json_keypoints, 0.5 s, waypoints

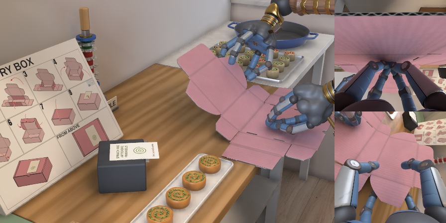R 683 -162 104, 24 75 -62, 97 -19 14, 91, tips 0 -55 179, 55 0 179, -1 56 179, -54 0 179. L 503 -16 21, 76 1 -65, -47 70 -54, 0, tips 0 5 178, 9 -4 178, -2 -10 179, -12 -1 181. Base. Camera 158 1192 647, 45 -78 -43, -87 -50 -1
{"right": {"points": [654.5, -251.7, 178.5, 629.3, -151.4, 96.1, 737.1, -172.7, 112.0], "thumb": [0.0, -55.0, 179.1], "index": [54.6, 0.0, 179.0], "middle": [-0.8, 55.6, 178.6], "ring": [-54.5, 0.0, 179.1]}, "left": {"points": [411.3, -17.4, 98.7, 497.9, -9.3, 15.4, 507.3, -23.3, 26.2], "thumb": [0.0, 5.3, 177.6], "index": [9.0, -4.0, 178.4], "middle": [-2.4, -10.5, 179.0], "ring": [-11.6, -0.9, 180.6]}, "base": [0.0, 0.0, 0.000]}

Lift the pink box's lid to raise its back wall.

{"right": {"points": [616.8, -247.5, 207.2, 596.0, -166.6, 105.3, 695.4, -159.9, 148.1], "thumb": [0.0, -55.2, 179.2], "index": [54.8, 0.0, 179.3], "middle": [2.1, 52.7, 178.7], "ring": [-54.7, 0.2, 179.1]}, "left": {"points": [411.4, -17.3, 94.1, 497.4, -9.0, 10.2, 506.8, -23.0, 20.9], "thumb": [0.0, -15.8, 162.1], "index": [-23.4, -0.5, 153.8], "middle": [-1.1, 24.1, 153.1], "ring": [26.3, 0.1, 153.2]}}
